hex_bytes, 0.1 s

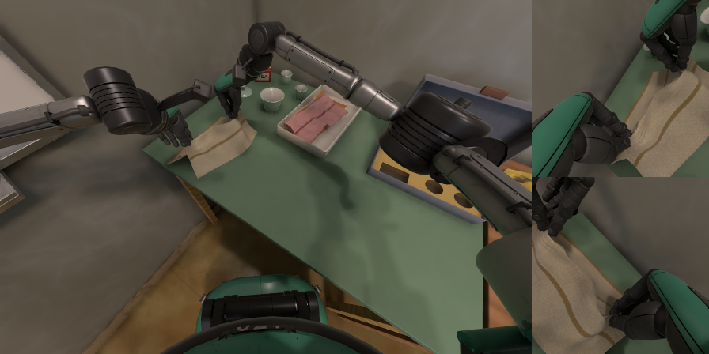R -92 348 443, 2 100 -1, -93 2 36, 0, tips 15 41 125, 21 52 126, 4 50 125, -13 47 121, -28 49 109. L -195 333 317, 7 100 7, 36 4 -93, 0, tips 16 -44 124, 22 -53 127, 5 -41 122, -13 -47 121, -28 -49 109. Base. Head -4 44. Camera 422, 1 85 53, 100 -2 0

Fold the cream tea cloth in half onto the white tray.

7F37DE7928087EF80EFFF80080080080080080080080080080080080080080080082D8077A780D80F7DEFFF800800800800800800800800800800800800800800800800800800800800
